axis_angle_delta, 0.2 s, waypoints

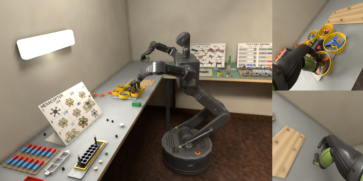R 399 -394 1009, 1 0 -100, 94 -34 1, 11, tips 17 29 106, 18 65 108, 6 44 74, -10 40 66, -21 39 59. L 476 74 883, 4 -4 -100, -73 68 -6, 3, tips 18 -37 123, 23 -52 125, 6 -57 125, -10 -41 58, -21 -41 52. Base. Camera 310 1711 1590, 9 -91 -39, -99 -7 -8

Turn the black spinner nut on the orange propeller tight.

right position: 0.0 0.1 0.0; rotation: -0.70 -0.63 0.34 0.1; gripper: 1.0; thumb: 0.0 0.0 0.0; index: -0.1 0.0 0.0; middle: 0.0 0.0 -0.1; ring: 0.0 0.0 0.0; little: 0.0 0.0 0.0
left position: 0.1 0.1 0.0; rotation: 0.24 0.29 0.93 0.3; gripper: 0.0; thumb: -0.5 -0.8 -0.2; index: -0.1 0.4 -0.2; middle: 0.0 0.4 -0.2; ring: 0.0 -0.1 -0.2; little: 0.0 -0.1 -0.1
base: 0.0 0.0 0.0
